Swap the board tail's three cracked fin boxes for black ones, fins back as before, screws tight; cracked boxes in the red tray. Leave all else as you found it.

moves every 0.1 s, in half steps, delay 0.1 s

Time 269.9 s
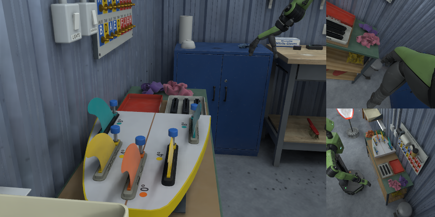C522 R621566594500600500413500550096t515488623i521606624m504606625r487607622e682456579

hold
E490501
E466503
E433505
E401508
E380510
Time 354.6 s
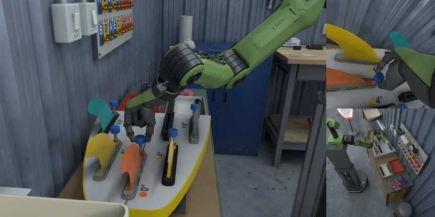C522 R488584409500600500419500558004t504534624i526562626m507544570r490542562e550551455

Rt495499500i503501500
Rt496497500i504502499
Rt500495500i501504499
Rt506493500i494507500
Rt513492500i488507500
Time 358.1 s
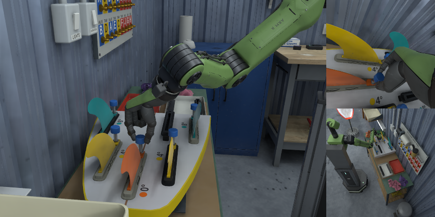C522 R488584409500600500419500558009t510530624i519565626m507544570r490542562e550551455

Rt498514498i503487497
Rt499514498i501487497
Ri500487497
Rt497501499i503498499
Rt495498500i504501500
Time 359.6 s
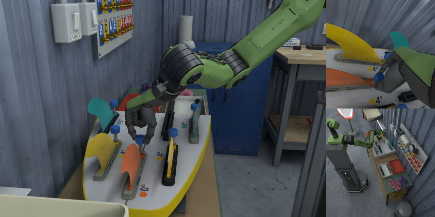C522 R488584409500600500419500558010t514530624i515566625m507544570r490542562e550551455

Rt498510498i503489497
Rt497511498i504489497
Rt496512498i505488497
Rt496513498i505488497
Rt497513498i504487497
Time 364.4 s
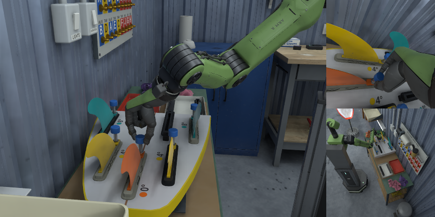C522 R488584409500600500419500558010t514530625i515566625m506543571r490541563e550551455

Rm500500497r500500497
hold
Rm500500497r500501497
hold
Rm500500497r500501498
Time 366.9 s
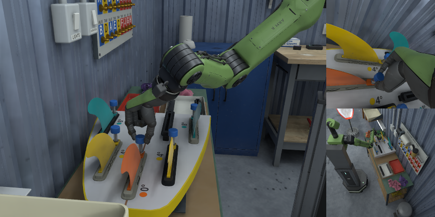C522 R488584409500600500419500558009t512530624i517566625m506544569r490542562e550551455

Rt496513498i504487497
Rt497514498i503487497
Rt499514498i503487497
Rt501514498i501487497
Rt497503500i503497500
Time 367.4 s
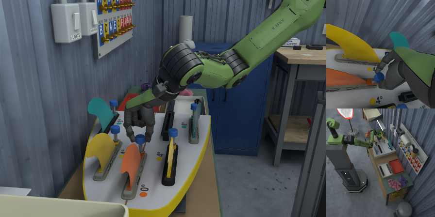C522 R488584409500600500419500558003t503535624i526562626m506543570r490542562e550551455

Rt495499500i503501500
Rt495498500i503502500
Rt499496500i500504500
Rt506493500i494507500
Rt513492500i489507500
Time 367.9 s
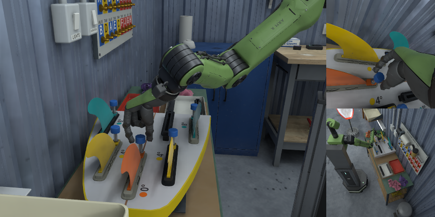C522 R488584409500600500419500558008t500532625i528565626m506544570r490542562e550551455

Rt514493500i487505500
Rt510499499i491500499
Rt505506499i496494499
Rt502511498i500489498
Rt501512498i501488498
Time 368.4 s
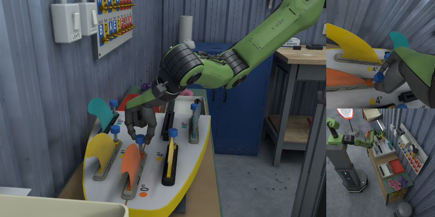C522 R488584409500600500419500558011t514529624i515567625m506543570r490542562e550551455

Rt499511498i502489498
Rt498511498
Rt497511497i504489497
Rt497512497i505488497
Rt497513498i505488497
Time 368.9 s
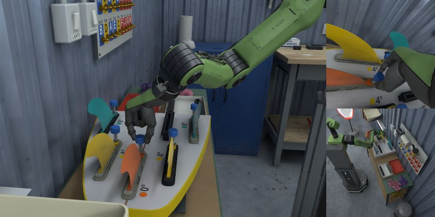C522 R488584409500600500419500558009t511531624i518565626m506543570r490542562e550551455

Rt497514498i503487497
Rt498514498i502487497
Rt501514498i501487497
hold
Rt497500500i503500499
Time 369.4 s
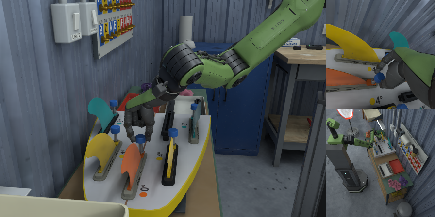C522 R488584409500600500419500558000t501536624i527560626m506544570r490542562e550551455

Rt496497500i504502499
Rt498495500i503504500
Rt503493500i497507500
Rt510492500i490508500
Rt514493500i486507500
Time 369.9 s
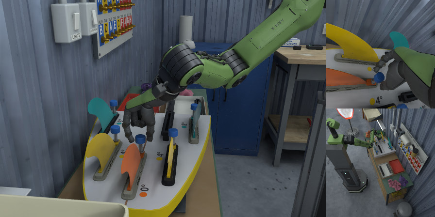C522 R488584409500600500419500558008t500531624i528565625m506544570r490542562e550551455

Rt512497500i489502500
Rt507503500i494496500
Rt503509499i499490499
Rt502512498i501487498
Rt499511498
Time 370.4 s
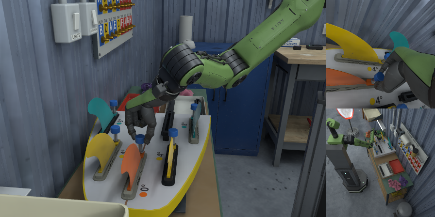C522 R488584409500600500419500558010t514530624i515566625m506543570r490542562e550551455

Ri502489497
Rt497511497i503489497
Ri504489497
Rt498513497i505488497
Rt498513498i504488497
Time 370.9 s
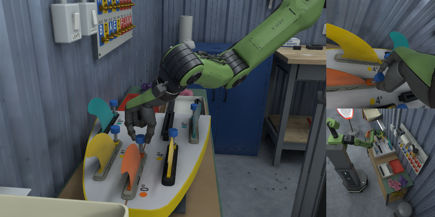C522 R488584409500600500419500558008t509531624i519565625m506543570r490542562e550551455

Rt499514498i504487497
Rt501514499i502487497
Rt502513499
Rt498501500i502499500
Rt496497500i504502500
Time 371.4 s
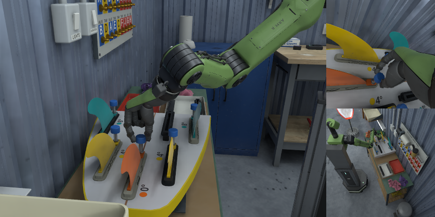C522 R488584409500600500419500558000t500538624i528560625m506544570r490542562e550551455

Rt497496500i504503500
Rt501494500i500505500
Rt508492500i493507500
Rt513492500i487507500
Rt513494500i487505500
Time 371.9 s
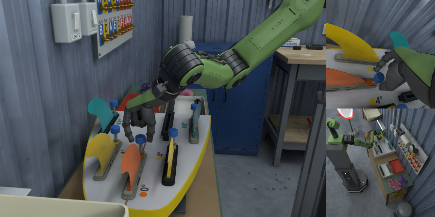C522 R488584409500600500419500558013t506528624i523568626m506544570r490542562e550551455

Rt509500500i492499500
Rt504507499i497492499
Rt502513498i500488498
Rt499512498i501488498
hold
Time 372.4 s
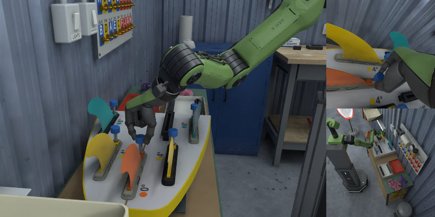C522 R488584409500600500419500558010t514530624i515566625m506543570r490542562e550551455

Rt498510497i503489497
Rt497511497i504489497
Rt497512498i505488497
Rt497513498i504488497
Rt498514498i503487497
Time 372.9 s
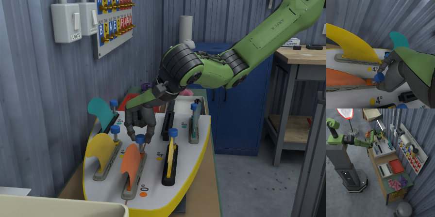C522 R488584409500600500419500558008t508531625i521564626m506544570r490542562e550551455

Rt500514498i502487497
Rt502513499i501487497
Rt498502500i503497500
Rt497499500i504500500
Rt496498500i504502499
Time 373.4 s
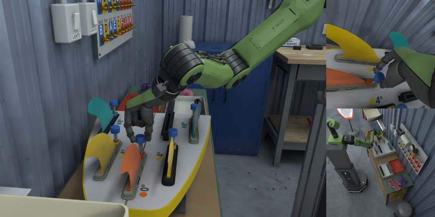C522 R488584409500600500419500558001t500536624i528560626m506544570r490542562e550551455

Rt499496500i501504499
Rt505494500i495507500
Rt512492500i489508500
Rt514493500i486506500
Rt511497500i490501500
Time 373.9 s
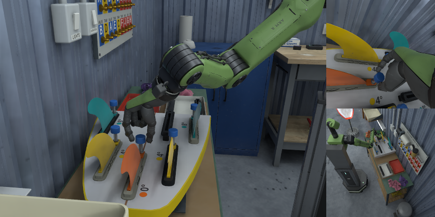C522 R488584409500600500419500558013t507528625i522569625m506544570r490542562e550551455

Rt506504499i496495499
Rt503511498i500489498
Rt501513498i501488498
Rt498511498i501489498
Ri502489498
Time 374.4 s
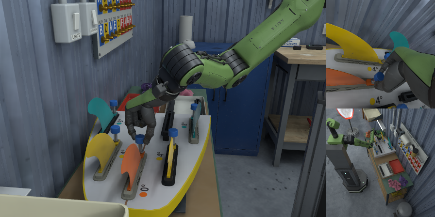C522 R488584409500600500419500558010t514530625i515566625m506543570r490542562e550551455

Rt498511497i503489497
Rt498511497i504489497
Rt498512497i504488497
Rt498513498i503488497
Ri502488497
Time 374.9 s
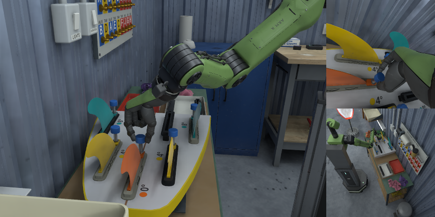C522 R488584409500600500419500558007t507532624i521564625m506544570r490542562e550551455

Rt501513498i502488497
hold
Rt498500500i502500500
Rt497496500i503503500
Ri502504500
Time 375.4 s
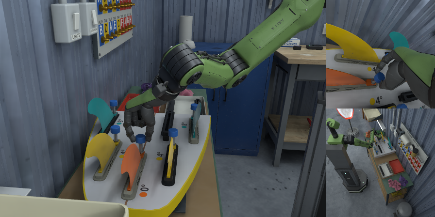C522 R488584409500600500419500558004t501534624i527562625m506544570r490542562e550551455

Rt502495500i498505500
Rt508494500i493506500
Rt512495500i489505500
Rt511498500i491502500
Rt506503500i494497500
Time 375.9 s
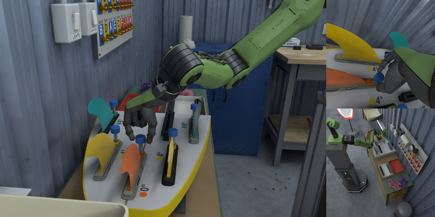C522 R488584409500600500419500558016t512526624i517570625m506544570r490542562e550551455

Rt503509499i498491499
Rt502512498i501487498
Rt499511498i502488498
hold
hold
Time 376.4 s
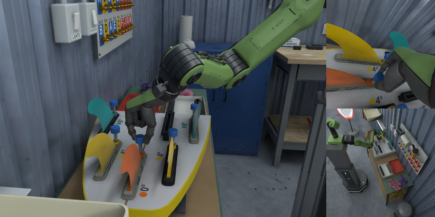C522 R488584409500600500419500558009t513530624i516566626m506543570r490542562e550551455

Rt499510497
Ri502489497
hold
hold
hold
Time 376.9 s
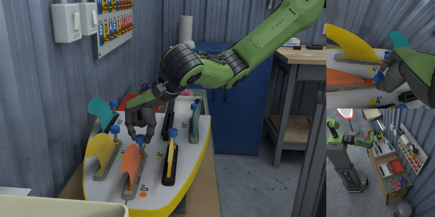C522 R488584409500600500419500558009t510530624i517565626m506543570r490542562e550551455

Rt501511498
Rt503510498i501491497
Rt502504499i501497498
Rt500497500i501503500
Rt500495500i501505500
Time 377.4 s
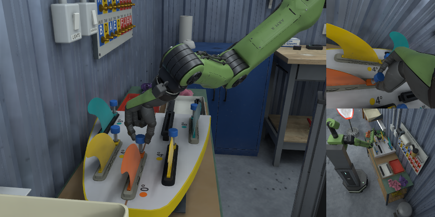C522 R488584409500600500419500558010t511530624i518566625m506544570r490542562e550551455

Rt501496500i500504500
Rt502498500i498502500
Rt503499500i497501500
Rt503499500i497500500
Rt500499500i500499500m500500501
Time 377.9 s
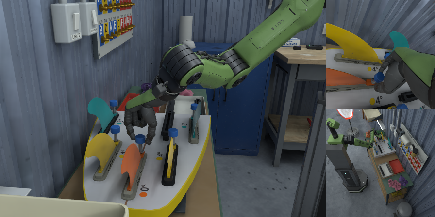C522 R488584409500600500419500558017t514525624i515571625m506543570r490542562e550551455

Rt501499500i499499500m500500502r500499503
Rt501499500m500500502r500499504
Rm500500502
Rt501497501i500504501m500500504
Rt500487502i500515502m499503521
Rt500477501i505523502m497524543
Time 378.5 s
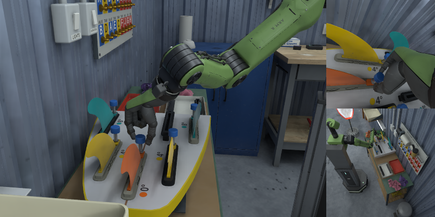C522 R488584409500600500419500558021t515522625i515573626m506543575r490541566e550551455

Rt501473499i507524499m497552546
Rt501480498i507517497m500551528
Rt500486497i505511497m500539513
Rm502521501
Rm502512499
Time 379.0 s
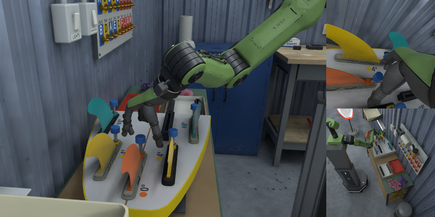C522 R489584409500600500419500558092t515491624i523601626m504595626r490541566e550551456

Rm502507499
R504494498500498500500t500503501i500496501m501496500
R499484492499492502500t500511501i500488500m500487500
R493470482499486504500t500511501i500489500m500487500
R496462479499482504500t500512500i500493499m500488500
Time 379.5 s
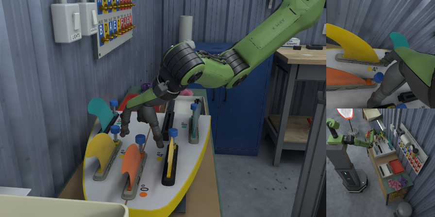C522 R488583409499600500417500556091t515492624i524598627m506599625r490541566e550551455

R499464479500482503500t500511500i500490500m500488501
R502468481502480504500t500512500i500488500m500488500
R501470483502480504500t500512500i500490500m500488500
R499474484502480504500t500511500i500489500m500489500
R499476484504480505500t500510500i500495500m500495500
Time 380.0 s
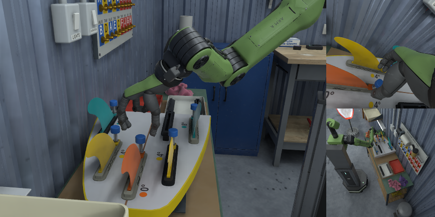C522 R488574403496600500409496541053t515512624i524581626m506579625r490541566e548549455

R502476484504480505500t500502500i500494500m500496500
R504478485505480504500t500503500
R504478485504480505500t500501500
R502480484504480505500t501508499i500496499m500496499r500500499
R501500486503482502500t500502500i500499500m500501500r500499500
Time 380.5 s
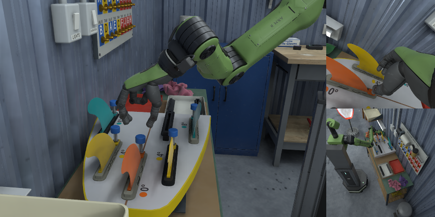C522 R488567400491600502403491523037t515520625i524572626m506571625r490541566e547549455

R498524486504484498500m500501500
R497546488504488495500r500500501
R496556489502494494500
R498560493501498493500
R499560494499498494500
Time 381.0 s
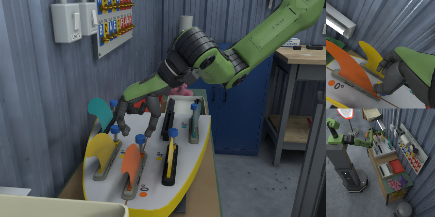C522 R487576396493600505401492510034t515522625i524571626m506571625r490540566e550552454

R501556496498498496500
R501552498497500498500
R500544500497500498500
R500536500
R500520500
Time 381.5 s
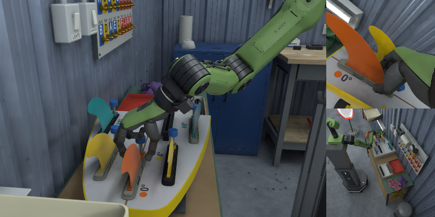C522 R487589396496600503400496509034t515522625i524571626m506571625r490540566e553555454

hold
R500500500499500502500
hold
R500498500500500500500
hold
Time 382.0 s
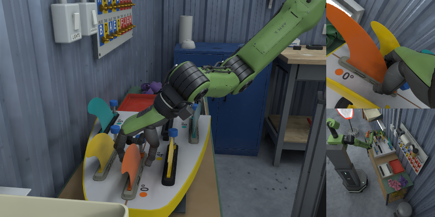C522 R487592396496600502400496509034t515522625i524571626m506571625r490540566e554555455

Rt500504500i500495500m500497500
Rt500506500i500494500m500495500
Ri500494500m500495500
Rt500505500i500494500m500495500
Rt500505500i500494500m500495500
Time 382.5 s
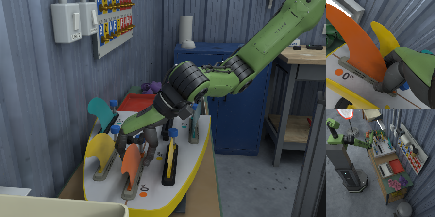C522 R487592396496600502400496509024t515527625i524565626m506567625r490540566e554555455

Ri500493500m500495500
Rt500505500i500493500m500495500
Rt500505500i500493500m500495500
Rt500505500i500494499m500495500
Rt500505500i499498499m500495500
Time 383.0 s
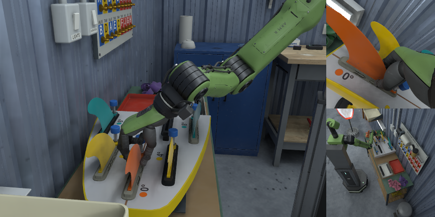C522 R487592396496600502400496509007t515535625i524556627m506558625r490540566e554555455

Rt500501500i499499499m500495500
Rt500500499m500495500
Rt502520492i497487495m499492495r500500498
Rt505539480i495478490m498484489r500500497
Rt508551465i493471484m498477483r500500497
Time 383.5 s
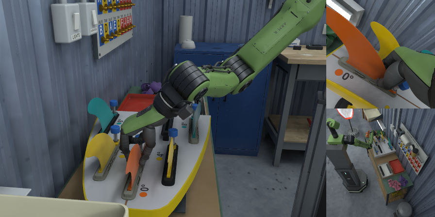C522 R487592396496600502400496509002t515537624i524555626m506553626r490540566e554555455

R503500500i493471484r500500497
Rt508548466r500500497
Ri492470483r500500497
Rr500500497
R503498500
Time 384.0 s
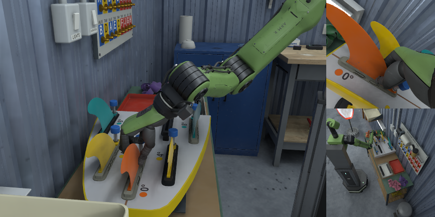C522 R487592396496600502400496509000t515540624i524555626m506553625r490540561e554555455

R503494500r500501497
R501488498
R501482498502500501500
R501480498t508547467r500501499
hold
